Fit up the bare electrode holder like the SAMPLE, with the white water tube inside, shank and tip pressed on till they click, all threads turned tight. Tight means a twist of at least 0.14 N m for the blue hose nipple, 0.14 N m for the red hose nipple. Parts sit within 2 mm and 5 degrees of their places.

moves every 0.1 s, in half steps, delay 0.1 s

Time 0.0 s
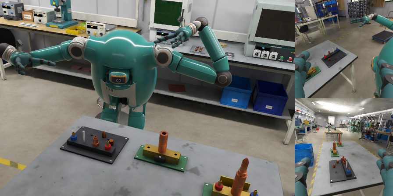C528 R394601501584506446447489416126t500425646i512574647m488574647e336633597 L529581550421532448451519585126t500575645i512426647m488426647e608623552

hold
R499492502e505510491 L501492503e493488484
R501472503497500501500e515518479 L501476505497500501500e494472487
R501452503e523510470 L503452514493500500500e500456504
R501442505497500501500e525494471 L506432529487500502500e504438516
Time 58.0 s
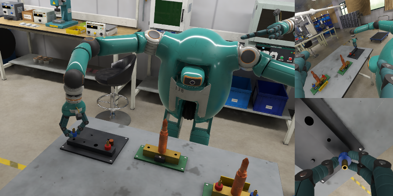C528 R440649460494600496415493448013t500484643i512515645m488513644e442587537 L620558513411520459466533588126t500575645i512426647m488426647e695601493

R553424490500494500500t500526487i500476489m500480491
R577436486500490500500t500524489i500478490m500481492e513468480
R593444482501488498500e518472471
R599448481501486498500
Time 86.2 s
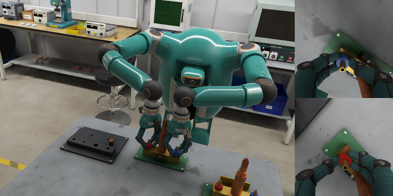C528 R514654450500600500584500553017t500483645i512517647m488518646e467586507 L540655442500600500403500475016t500517644i512484646m488484646e613594456

R500500500500482500500t500497500i500503500m500503500 L500500500500482500500t500503499i500497499m500497499
R501500498500446500500t500496500i500503500m500504500 L501500498500448500500
R501500498500410500500t500497500m500503500 L501500498500412500500
R502500501500394500500m500501500 L501500498500392500500t500499500
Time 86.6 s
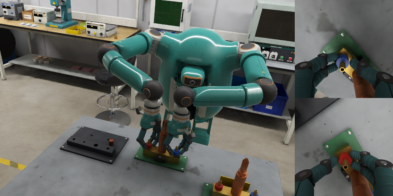C528 R515654449500600500566500575024t500479645i512520647m488521646e467586507 L540655441500600500414500449022t500520644i512481646m488481645e613594456

R502500501502390501500t500499500i500501500 L501500498500388500500t500499500
R500500500502388501500t500499500i500501500 L503500499501388498500
R503500499500388500500i500501500 L503500499501390498500
R502500501500388500500t500499500m500501500 L502500501500388500500t500502501i500498501m500498501
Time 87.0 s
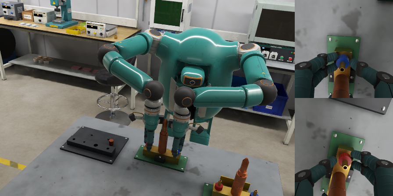C528 R515654449500600500491500600027t500478645i512521647m488522646e468587506 L541655441500600500479500402021t500519644i512480646m488481645e614595456

R502500501500396500500 L502500501500396500500
R500500500500434500500 L502500501500434500500t500502501
L500500500t500502501
R500500500500496500500 L500500500500496500500t500502501m500499500
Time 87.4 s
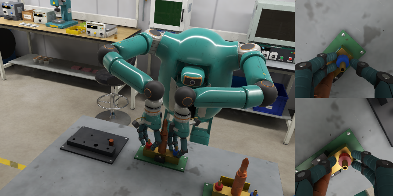C528 R515654450500600500436500577028t500477646i512522647m488523647e467587507 L541655441500600500538500407025t500521645i512479646m488479646e614596456

Li500499500
hold
Rt500504500i500495500m500496500 Lt500496500i500504500m500503500
R500498500500504500500t500505500m500495500 L500500500500504500500t500495500i500505500m500504500
R500498500500510500500t500505500i500495500 L500500500500510500500
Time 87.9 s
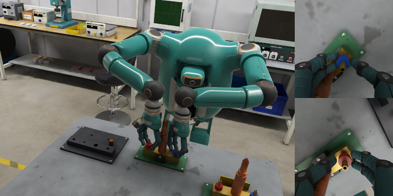C528 R515655450500600500436500577025t500479646i512520647m488521647e467587507 L541655441500600500538500407024t500521645i512480647m488480646e614596456

R501500498500518500500t500501500i500499500m500499500 L500500500500518500500t500499500i500501500m500499500
R498500499500530500500t500509497i500493498m500494498e503492499 L498500499500530500500t500492497i500506498m500505498
R498500499500560500500t500516493i500487495m500488496 L498500499500558500500t500482491i500514494m500513495
R498498499500588500500t500510496i500492497m500493498 L497498501500588500500t500475487i500520491m500520492
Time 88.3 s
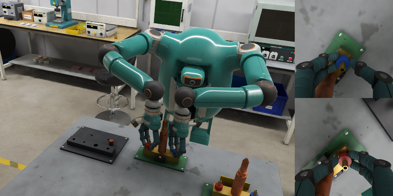C528 R515654449500600500452500587017t500483645i512516647m488518646e468587506 L541655441500600500520500402017t500517645i512483646m488482646e614596456

R499500502500602500500t500509496i500492497m500492497 L497498501499604502500t500477488i500519492m500518493
R499498502498606499500t500510496m500491497 L497498501499608502500t500475488i500520492m500519493
R499498502498608499500t500511496i500491497 L499498502500608500500
R500498500500608500500t500512496i500490497m500490497 L499498502500608500500t500481491i500516494m500515495
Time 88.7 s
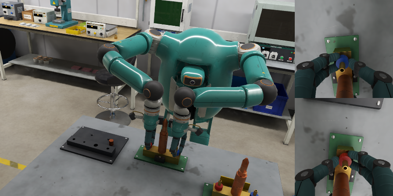C528 R515654450500600500533500594016t500483645i512515646m488517646e467586507 L540655441500600500439500420014t500515644i512484646m488484645e614595456

R500498500500608500500t500513495 L499498502499608502500t500484493i500513495m500512496
R500498500499600502500 L499498502499600502500t500486494i500512496m500511496
R500500500499564502500i500490496m500489496 L499498502500562500500t500487494i500511496m500510496
R500498500500524500500 L500498500500524500500t500487495m500509497
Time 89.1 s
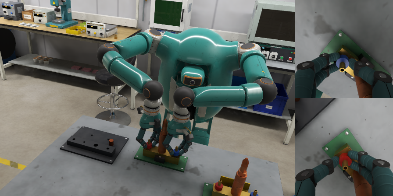C528 R514654450500600500583500556015t500484645i512516646m488517646e467586507 L540655442500600500404500472015t500516645i512484646m488484646e614594456

Rt500511495m500490496 Lt500488495i500510497
Rt500511496i500491497m500491497
Rt500510496i500492497 Lt500489495i500509497m500508497
Lt500489496
Rm500492497 Lt500490496i500508497m500507497
Rt500509496
L500498500
Lm500507498
hold
Rt500511496i500491497m500490497
R501500498500498500500t500506498i500495498m500495498 L500498500500498500500t500495498i500504498m500504498
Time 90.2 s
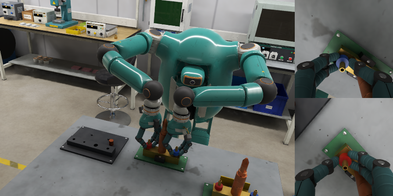C528 R514654450500600500585500552016t500483645i512515646m488517646e467586507 L540655442500600500403500476016t500516645i512484646m488483646e613594456

R501500498500496500500t500499500i500499500m500500501 L500498500500496500500t500501500i500501500m500500499
R501498498500492500500t500498500i500502500m500502500 L500498500500492500500t500502500i500499500m500499500
R501500498500490500500t500497500i500503500m500503500 L501498498500490500500t500503500i500497500m500497500
R500500500500468500500t500497500i500504500m500504500 L501498498500466500500t500503500i500496500m500497500
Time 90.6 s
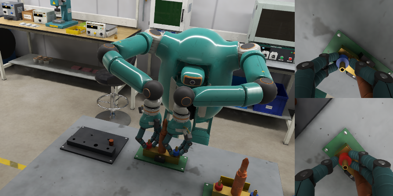C528 R515654450500600500583500556019t500481645i512518647m488519647e467586507 L540655441500600500404500472019t500518645i512482647m488482646e613594456

R500502500500428500500t500497500m500503500 L501500498500426500500m500497500
R500500500500398500500m500501500 L501502498500400500500
R503500499500388500500t500498500i500502500m500501500 L502500501501390498500t500502500
R503500499500388500500 L502498501501388498500t500502500i500499500
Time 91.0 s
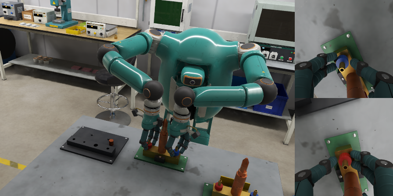C528 R515654449500600500541500591026t500478645i512521647m488521647e467587507 L541655441500600500433500425025t500521645i512479647m488479646e614594456

R502500501502388501500 L500500500500388500500
R500500500502388501500t500499500e501494498 L501500498500388500500m500499501
R503500499500390500500 L503500499500388500500t500501500
R502500501500414500500 L503500499501414498500
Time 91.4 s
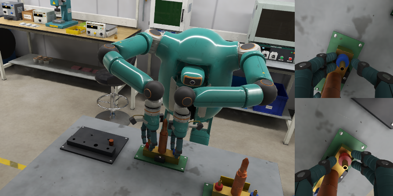C528 R515654449500600500461500592028t500477645i512522647m488522647e468586506 L541655441500600500510500400027t500523645i512478647m488478646e614595456

R500498500500456500500 L502498501500458500500
L500500500500488500500
hold
L500500500
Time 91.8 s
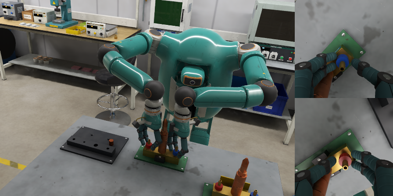C528 R515654449500600500436500576028t500477645i512522647m488522647e468586506 L541655441500600500538500408028t500523645i512478647m488477647e614596456

R500500500500502500500t500504500i500494500m500495500 L500500500500504500500t500496500i500505500m500506500
R500500500500506500500 L500498500500506500500
R500500500500514500500t500504500m500495500 L500500500500512500500t500496500i500505500m500506500
R500500500500522500500t500503499i500497499m500497499 L500500500500522500500t500501500i500501500m500501500
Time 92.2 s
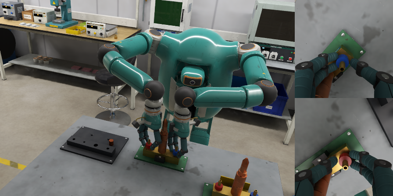C528 R515654449500600500438500579021t500480645i512518647m488519647e468586506 L541655441500600500535500406021t500520645i512481647m488482647e614596456

R500500500500544500500t500513495i500489496m500489496 L498500499500544500500t500493497i500506497m500507497
R500500500500576500500t500522490i500483492m500483493 L498500499499576502500t500483493i500514494m500514494
R498498499500598500500t500522489i500482492m500482492 L500500500499598502500t500474488i500521491m500521491
R498498499498606499500t500522490m500481493 L500498500500606500500t500472485i500524489m500523489
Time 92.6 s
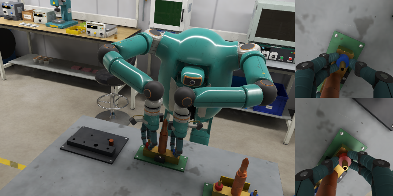C528 R515655449500600500476500597015t500484644i512515646m488516646e468587506 L541655441500600500494500400015t500517644i512483646m488485646e614596456

R498498499497608501500t500521490i500483493m500482493 L500498500500606500500t500472485i500525489m500523489
R500498500499608502500t500520491 L500498500499608502500t500474486i500523490m500522490
R500498500500606500500 L500498500499608502500t500476487i500521491m500520491
R500498500500606500500e499490502 L500498500499606502500t500477489i500520492m500519492
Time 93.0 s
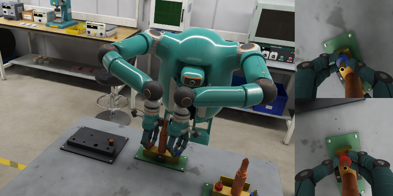C528 R515655450500600500552500586014t500484644i512515646m488516646e467587507 L540655441500600500425500434014t500516644i512484646m488485646e614595456

R500498500500584500500t500519492i500484494m500483494 L500498500500584500500t500478489i500519492
R500498500500542500500t500518492i500485494m500484494 L501498498500542500500t500479490m500518493
Li500518493
Rt500516493i500486495m500485495 Lt500480490m500517493
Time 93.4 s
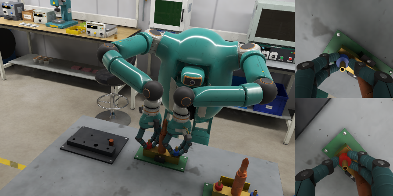C528 R514655450500600500585500552015t500484644i512515646m488516646e467585507 L540655442500600500403500476014t500516644i512484646m488485646e613594456

Rt500515494i500487495m500486495 Lt500480491i500517493
Rt500508497i500493498m500493498 Lt500490496i500509497m500509497
R501498498499496502500t500501500i500499500m500499500 L501498498500494500500t500499500i500501500m500501500
R499498497499492502500t500499500i500501500m500501500 L499498497500490500500t500501500i500499500m500499500
R501500498500490500500t500498500i500502500m500502500 L499498497500488500500t500502500i500497500m500497500
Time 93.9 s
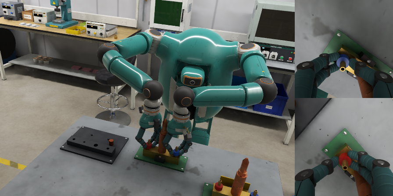C528 R514654450500600500584500554017t500482645i512516647m488517647e467585507 L540655442500600500403500474017t500518645i512483646m488484647e613594456

R501500498500466500500t500497499i500503499m500503499 L501500498500466500500t500503499i500497499m500497499
R501500498500426500500 L501500498500428500500
R501500498501400498500i500502499 L501500498500400500500
R502502501503390499500 L501500498500390500500t500499500i500499500
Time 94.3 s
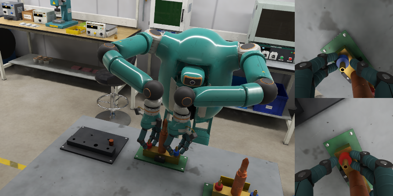C528 R515654449500600500558500581023t500480644i512519646m488520646e467585507 L540655441500600500420500441023t500520644i512480645m488481646e614594456

R502502501502388501500m500501500 L501500498501388498500t500499500
R502500501500388500500i500502500 L503500499501388498500
R502498501500388500500t500498501 L502500501501388498500e502512501
R500500500500388500500m500501500 L502500501500388500500
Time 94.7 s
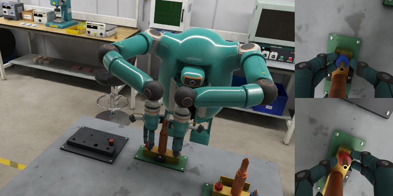C528 R515654449500600500480500598024t500479644i512521646m488521646e468586506 L541655441500600500489500401022t500520644i512480645m488480646e614595456

R500500500500414500500t500498501 L500500500500414500500
R500500500500458500500i500501501 L501500498500458500500t500502501i500499501m500498501
R500500500500488500500 L500500500t500503501i500498501
L500500500500498500500
